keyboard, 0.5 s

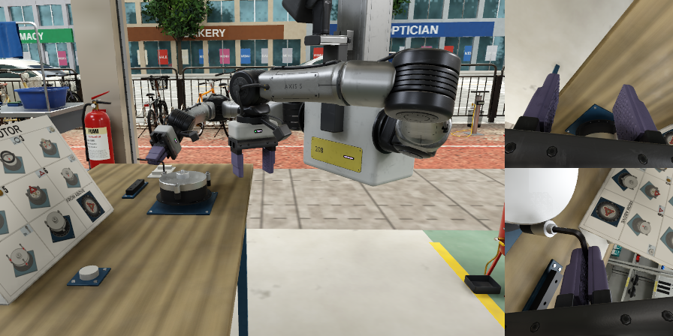R -293 281 1092, -35 49 -79, -20 -87 -45, 4. L -1 230 804, -1 100 0, -91 0 -40, 60. Base. Camera 399, 0 27 96, 100 1 0

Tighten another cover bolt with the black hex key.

R> d12 r16 s8 q11 x4
